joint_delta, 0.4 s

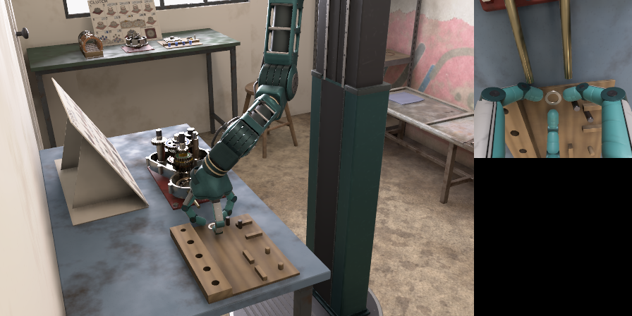R joints -43 8 78 -40 -81 -95, 386 189 808, 0 0 -100, -79 61 0, 35, tips 0 -26 136, 23 13 136, -22 13 136. Torso joints 790. Base. Camera 714 1111 1451, -36 -83 -43, -91 41 -3

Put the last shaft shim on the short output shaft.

R500501485498511510499t500500500i499500500m501500500
